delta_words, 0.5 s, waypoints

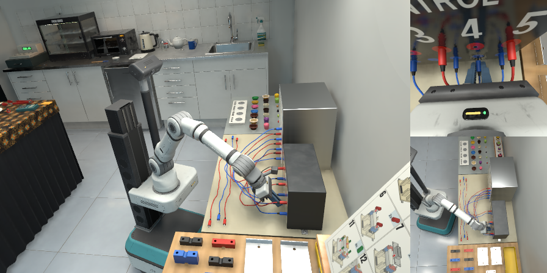R 205 851 916, 58 81 -9, -16 1 -99, 11. Base. Camera 909, -5 49 87, 99 11 0

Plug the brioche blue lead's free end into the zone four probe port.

R right 18 down 1 near 3 tipaway 0 close 11
